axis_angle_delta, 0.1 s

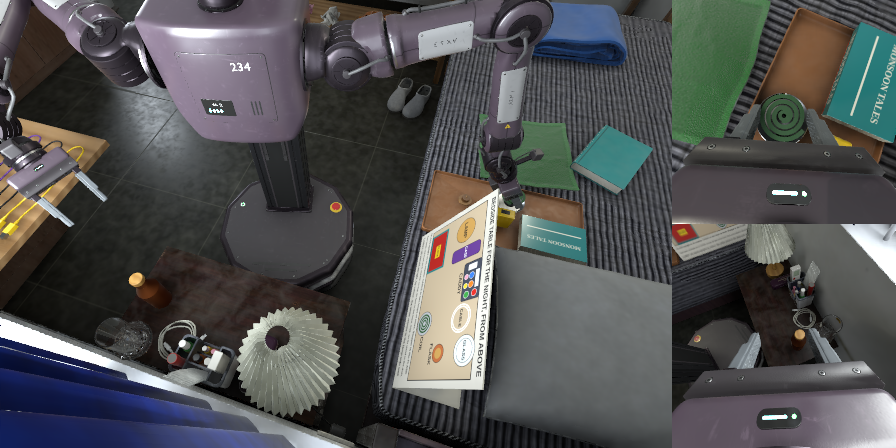R 307 -324 356, 40 58 -71, 82 -57 0, 70. L 60 730 114, -4 57 -82, 100 6 0, 65. Base. Camera 696 237 973, -51 -3 -86, -4 100 -1

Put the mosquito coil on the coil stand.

right position: 0.0 0.0 0.0; rotation: 0.94 -0.32 -0.07 0.1
left position: 0.0 0.0 -0.9; rotation: 0.88 -0.06 -0.47 0.1; gripper: 6.3
base: 0.0 0.0 0.0
